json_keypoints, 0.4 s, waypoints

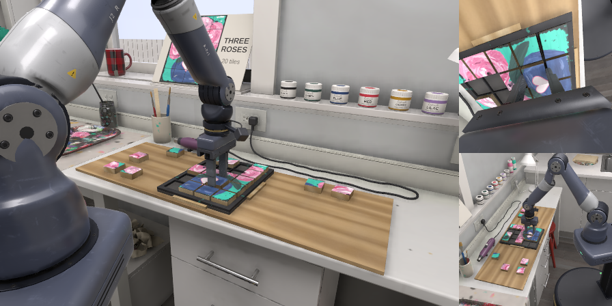R 425 -236 50, 1 0 -100, -87 50 -1, 44. Base. Camera -275 -266 381, 94 0 -35, 0 -100 1
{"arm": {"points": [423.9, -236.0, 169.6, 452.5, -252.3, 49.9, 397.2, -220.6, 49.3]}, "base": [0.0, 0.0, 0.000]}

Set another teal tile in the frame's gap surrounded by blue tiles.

{"arm": {"points": [424.5, -235.5, 166.5, 448.9, -249.3, 46.8, 402.0, -222.5, 46.3]}}
